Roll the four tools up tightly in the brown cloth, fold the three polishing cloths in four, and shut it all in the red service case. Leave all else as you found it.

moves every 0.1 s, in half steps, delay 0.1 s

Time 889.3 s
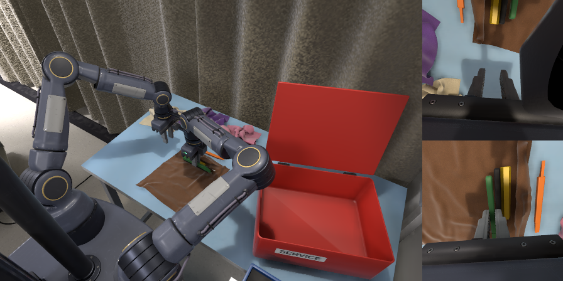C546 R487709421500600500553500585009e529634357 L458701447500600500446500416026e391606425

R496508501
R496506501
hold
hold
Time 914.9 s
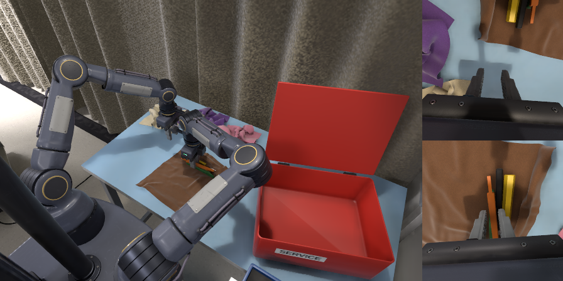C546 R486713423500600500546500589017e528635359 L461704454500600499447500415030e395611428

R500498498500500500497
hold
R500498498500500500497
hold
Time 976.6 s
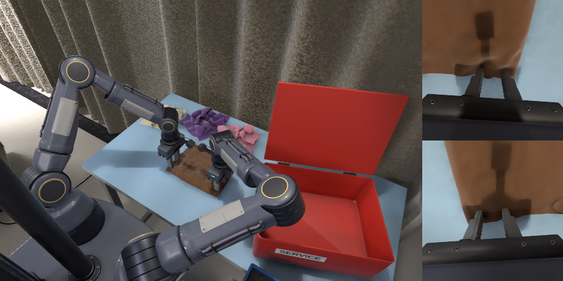C546 R511715399498600498553503585034e541632332 L464715426499600498447497416032e404608423

R498500498500500500497
R498498498500500500508
hold
hold
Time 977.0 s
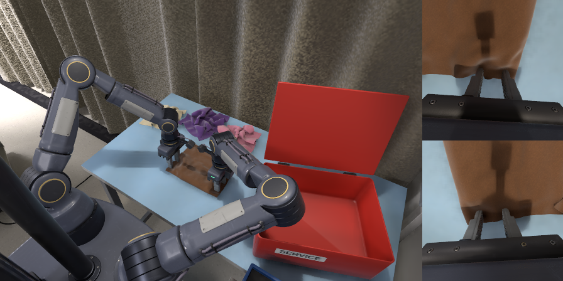C546 R511715399498600498553503585030e541632332 L464715426499600498447497416032e404608423

hold
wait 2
R498500500 L500500498
R498504500 L500504498
R498506498 L498506498
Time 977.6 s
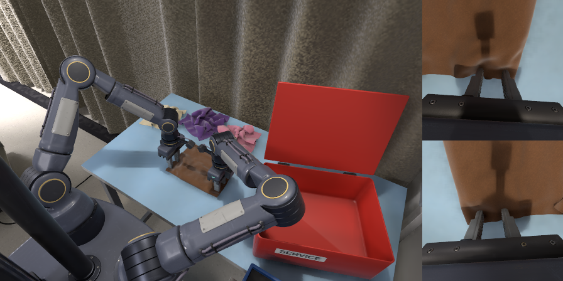C546 R511716399498600498553503585032e541632332 L464715426499600498447497416032e404608423

R498506498 L498506498
R498504498 L498504498
R498506498 L498506500
hold
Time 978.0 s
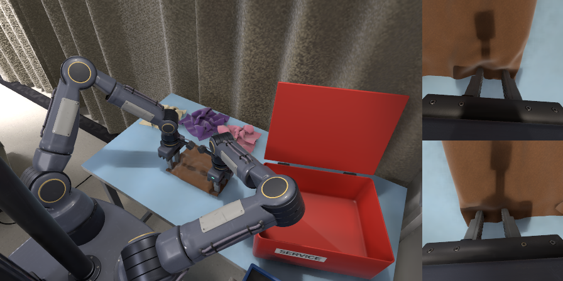C546 R511717399499600498553502585031e541632332 L464717426499600498447498416032e404608424

hold
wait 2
R498506498500500500497 L498506498500500500496
hold
R497504496498500500497 L498504498
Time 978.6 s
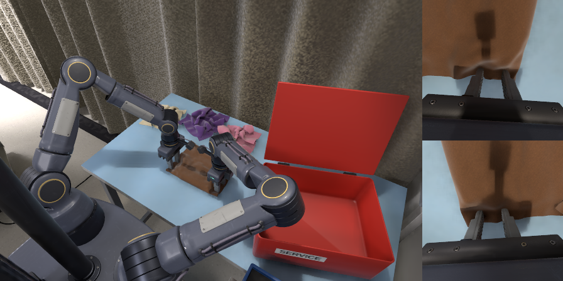C546 R511717399499600499553501585031e541632332 L464717426499600498447498415028e404608424

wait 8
L498506498
R498506498
hold
hold
L496504499
R499504496
hold
L498506498
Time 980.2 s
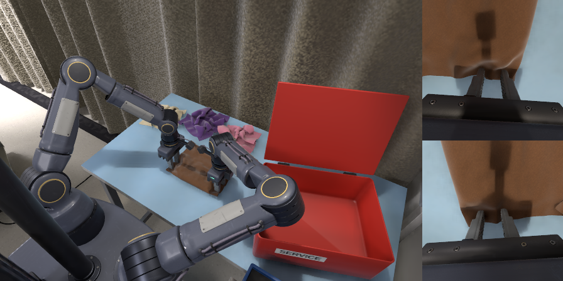C546 R511717399499600498553502585028e541632332 L464717426499600498447498415028e404608423

hold
R498506498
L498504498
hold
hold
R497504496 L498506498
hold
hold
hold
R498506498 L498504498
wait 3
R499504496 L498506498
hold
hold
R498506498
L498504498
hold
hold
L498506498
hold
R498504498
hold
L498504498
hold
R497506496
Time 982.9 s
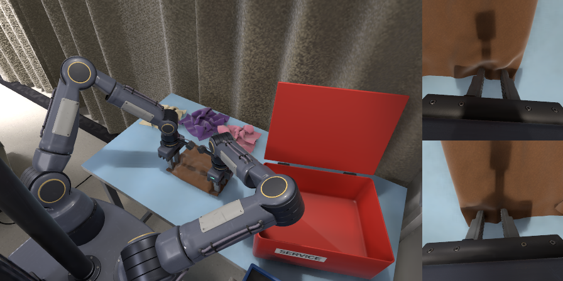C546 R511717399499600498553502584029e541632332 L464717426499600498447498415028e404608423

hold
L498506498
R498504498
hold
R498506498500500500495 L498504498498500500496
R497506496
L495506497
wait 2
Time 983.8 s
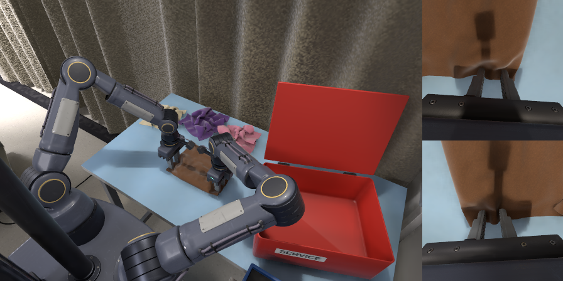C546 R511717399499600499554501584024e541632332 L464717426499600498447498415024e404608424

L498504498
R499504496498500502496 L498504498500500502496
L497506496
hold
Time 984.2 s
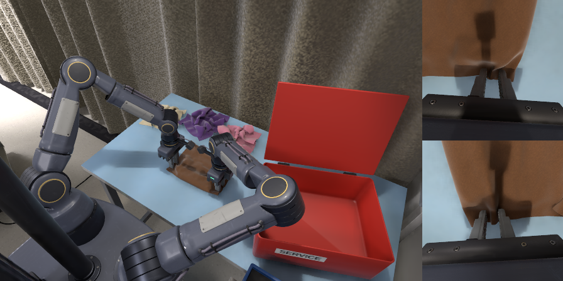C546 R511717399499600499554502584020e541632332 L464717426499600498447498415020e404608424

R497506496
R497506496500500500496 L496504499498500500496
L495504497
L495506497500500500497
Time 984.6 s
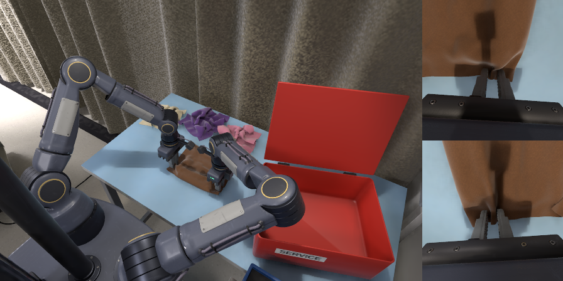C546 R511717399499600499554502584016e541632332 L464717426499600498447498415016e404608424

hold
R497504496498500500496 L498506498500502500497
L498504498
hold
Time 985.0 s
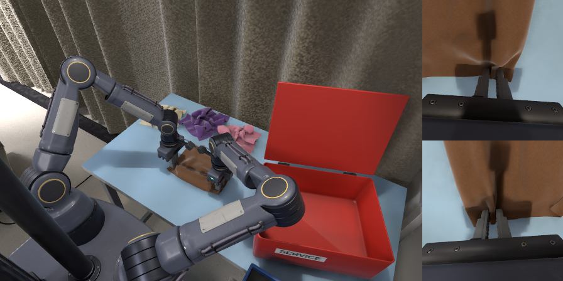C546 R511717399499600498554502584012e541632332 L464717425499600498446498416011e404608423

R499506496
R499506496500500500497 L497506496500500502497
R497504496500500500505
hold
R497506496498500500490
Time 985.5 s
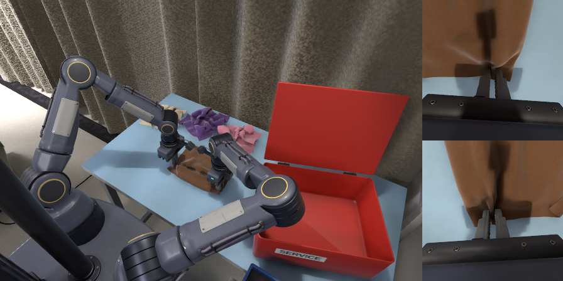C546 R510717398499600499554502584008e541632332 L464717425499600498446498416008e404608423

R497506496498500500497 L496504499498500500497
hold
R499504496500498500504 L496506499
hold
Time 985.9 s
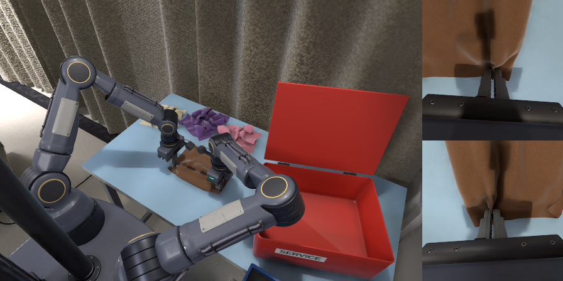C546 R510717398499600498554502584004e541632332 L464716425499600498446497416005e404608423

R499506496500500500497 L496506499500500500497
hold
L496504499
hold
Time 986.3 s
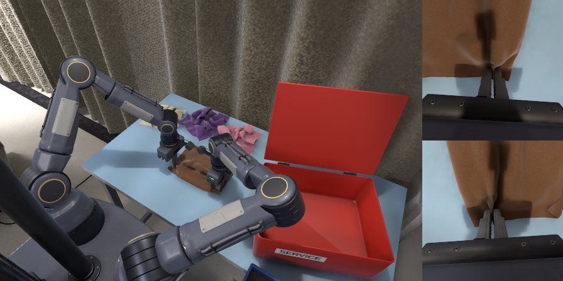C546 R510717398499600499553502585003e541632332 L464716425499600498446498416004e404608423

R499504496 L498506498
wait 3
R500506498
hold
hold
R497504496 L496504499
R497500496 L496500499
R497494496 L495494497502498500500
R497488494 L495490497
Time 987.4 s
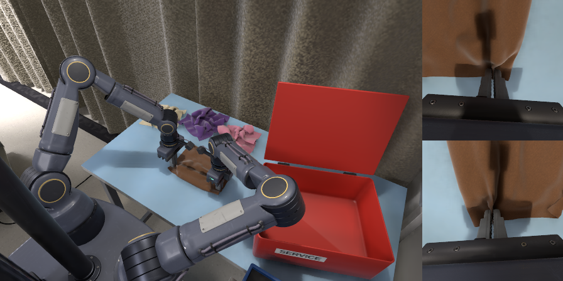C546 R510717398499600498553502585003e541631331 L464716425499600498446498416004e403607423

R497482494502500498500 L497484496
R497480494 L498482498502500500500
R497480496 L498482498
R497482496 L497484496502500500500
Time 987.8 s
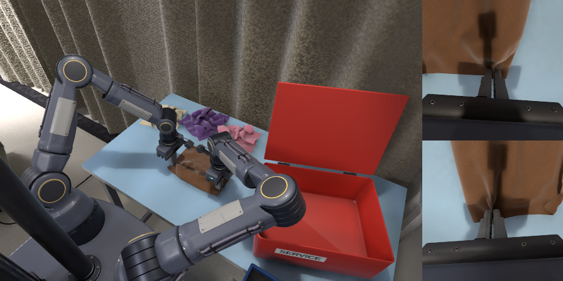C546 R510713397499600499553501585003e540629330 L463713425499600499447499415004e402605421

R497486496 L497488496
R497492496 L498490498
R498496498
hold
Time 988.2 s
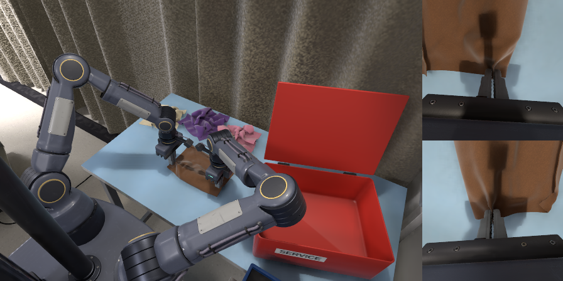C546 R510711397499600499553501585003e540627329 L463711424499600500447500415004e402604421

hold
R498496498502500498500 L498498498
R498494498 L498494498
R497488496 L497488496
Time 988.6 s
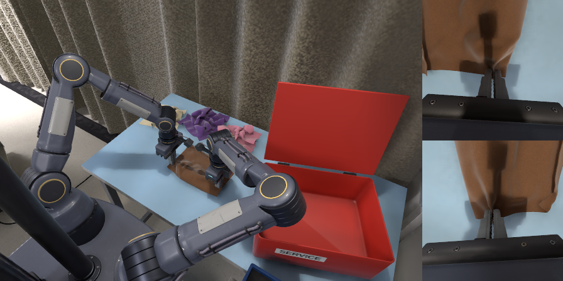C546 R510711397500600499553500585003e540627329 L463711424499600500447499415004e401604421

R497484494 L497484496
R495482495 L495482495
R495482495 L495482495
R495482493 L495482495
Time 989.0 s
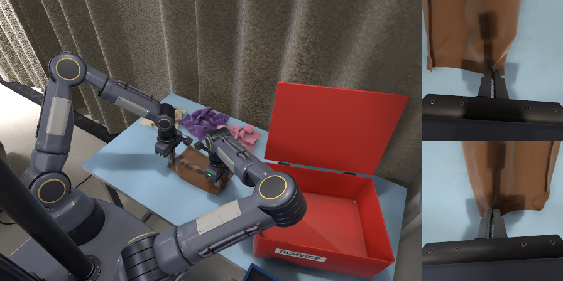C546 R509707396500600500553500585003e539625328 L463707424500600500447500415004e400602419

R495480493 L497482494
R495480493502500500500e500496490 L497480494
R495480495 L495480497
R495482495 L495482497
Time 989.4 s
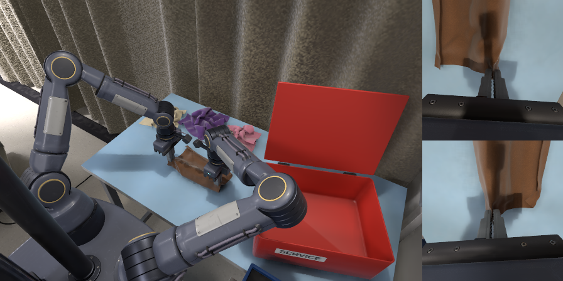C546 R508704395500600500553499584003e538623326 L462704423500600500447500415004e398601418

R495482495 L495484495
R495488497 L495488497502500498500
R497492496 L497490496
L498496498500500500500
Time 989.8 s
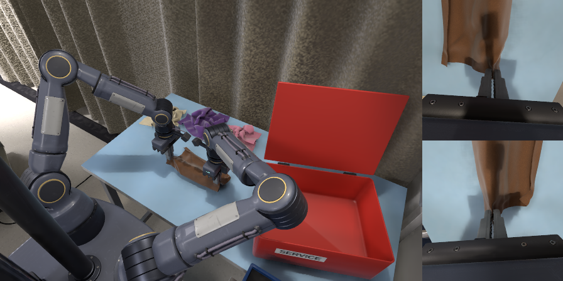C546 R508701394500600500553499584003e538621325 L462701422501600501447501415004e396599417

R500496498
hold
L498498498
hold
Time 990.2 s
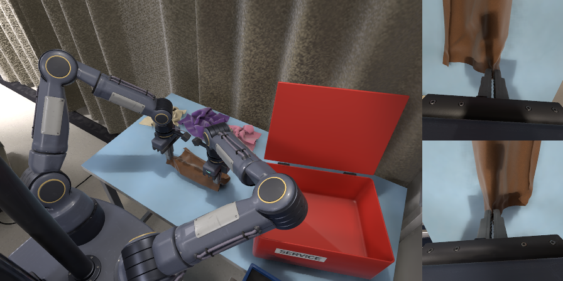C546 R508701394500600500553500584003e538621325 L462701422500600500447500415004e396599417

hold
hold
hold
R498498498502500500500 L498496498502500498500
R497496496504500497500 L498494498504500497500
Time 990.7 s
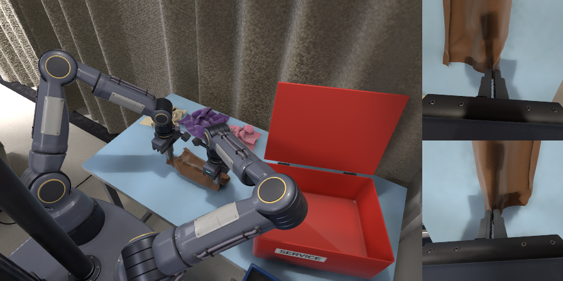C546 R508701394500600501554499584003e538621324 L462701422500600501447501415004e396599417

R497490494506500497500 L495490497506500497500
R497488494507498495500 L495488497507500495500
R497486494509498494500 L495486497509500494500
R495484493509500494500 L493484495509500494500
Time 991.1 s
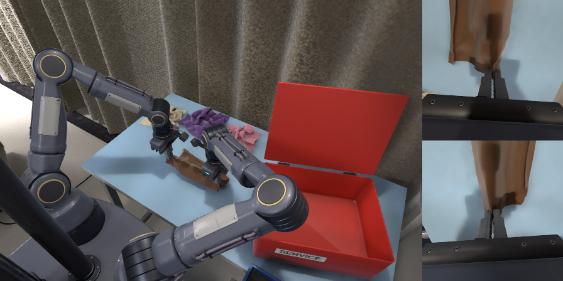C546 R508699393503600505553495585003e537619322 L462699422503600504447505416004e395597415

R497484492509500494500 L493484495509500494500
R497486492507500495500 L495486495509500494500
R497490496507500495500 L495488497
R497492496 L496492499504500497500
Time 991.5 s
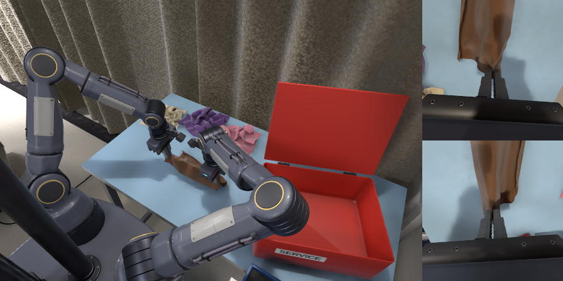C546 R507696392507599511553487584003e535615318 L461696421507599511447513416004e392594411

hold
hold
hold
hold
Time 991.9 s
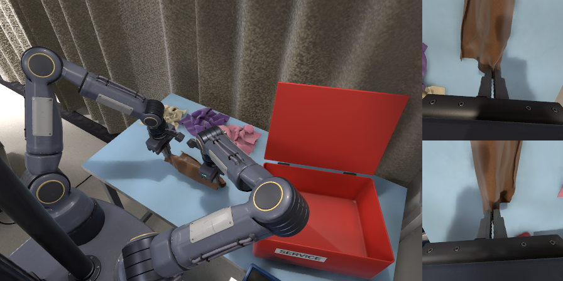C546 R507696392507599512553486584003e535615318 L461696421508599511447514416004e391594410

L498498498
L498498498502500500500
R497500496502500498500 L497498496
R495500493504500497500 L495500493504500497500
R492502489506500497500 L492502489504500497500
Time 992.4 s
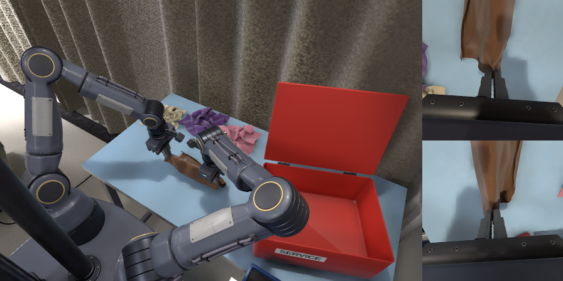C546 R507696392508599512552485584003e534614317 L460696421508599512447514416004e391593410

R489504486506500497500 L489504486506500497500
R489504484506500497500 L489506484506500497500
R489504484506500497500 L489506484507500495500
R487506484506500497500e498496490 L489506484507500495500
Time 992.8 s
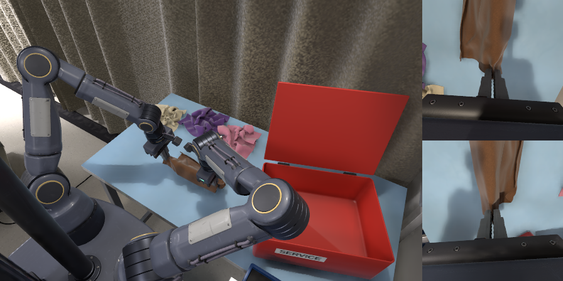C546 R505697389510598516552481583003e533612314 L459697418510598516448519417004e390592407

R489506486505500495500e499498492 L489506486506500497500
R489508486507500495500 L491508485506500497500
R490508488507500495500 L491508485506500497500
R489510486508500497500 L491510485507500495500
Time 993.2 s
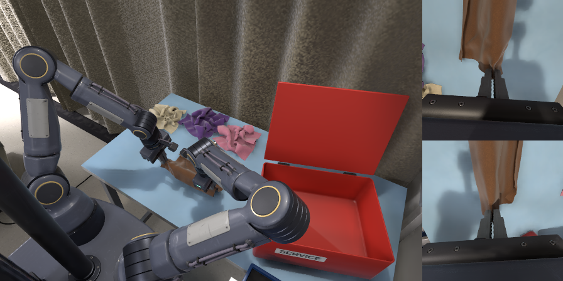C546 R503699386513597520552476582003e532611313 L457699415513597520448524418004e391590405

R490512488506500497500 L490512488507500495500
R492512487506500497500 L492512487507500495500
R492510487507500495500 L492512487506500497500
R492512487507500495500 L492512489506500497500
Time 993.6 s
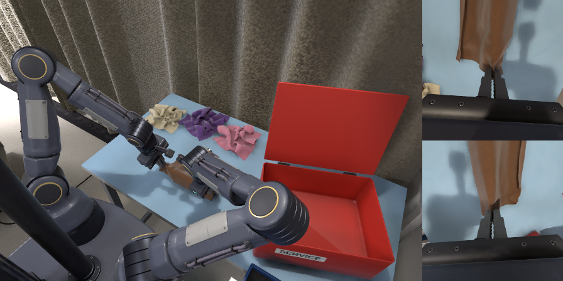C546 R501702384515596524551471581003e531610312 L456702413516596525449529419004e392589403

R492512489505500495500 L492512489508500497500
R492512489506500497500 L490512490507500495500
R492512489508500497500 L492512487507500495500
R492512487507500495500 L492512487506500497500
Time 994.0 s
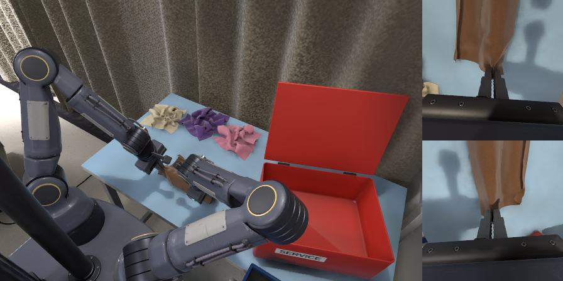C546 R500704382518594529550466580003e531610312 L454704411518594529450534421004e394589401

R490514488505500495500 L492514489506500497500
R492514489505500495500 L490514490508500497500
R492514491506500497500 L492514489507500495500
R492514489506500497500 L492514489505500495500
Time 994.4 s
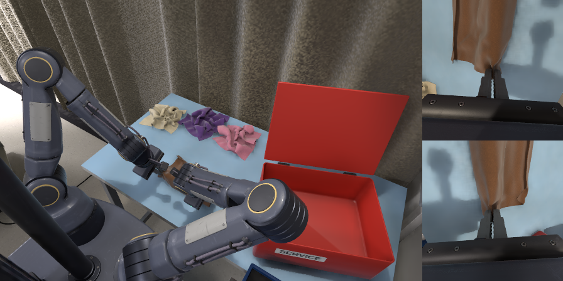C546 R499708380521592532549461578003e532611314 L453707408520592533451539422004e398589399

R492514491506500497500 L492516491506500497500
R492516491505500495500 L492516491506500497500
R494516491505500495500 L494516491506500497500
R494514491506500497500 L493516493506498497500
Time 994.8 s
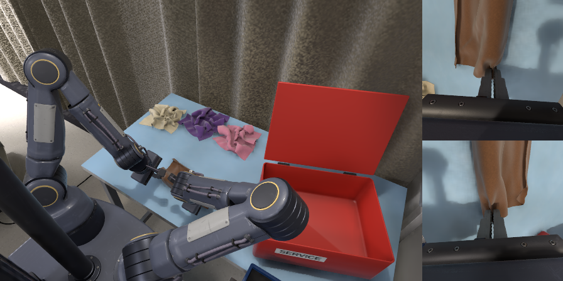C546 R497711378523591536548457577003e534614317 L452711407523590536452543424004e403590399

R497512492504500497500 L493514493
R497510492504502497500 L493510495502500500500
hold
L498500498502500498500
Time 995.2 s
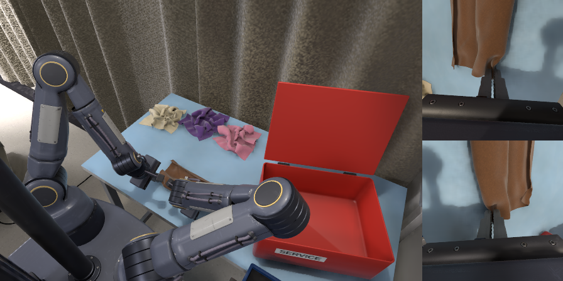C546 R497713377524589538548454575003e536616319 L451713405524589538452545425004e406591400

L498500498
hold
hold
R497500496498498500500 L498498498498500500500
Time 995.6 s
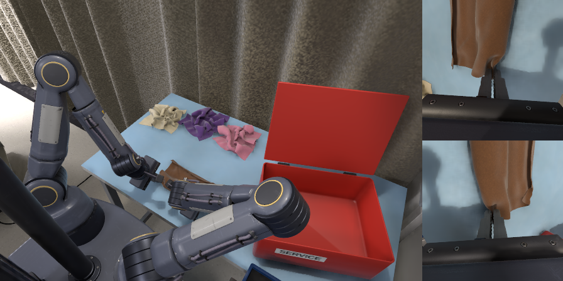C546 R497713377525589539548454575003e535616319 L451713405524589539453546425004e406591400

R495500495 L495498495498500502500
R492500491496500503500 L492500491496500503500
R490500488492500503500 L492500487494500503500
R489500486493500505500 L491500485493500505500
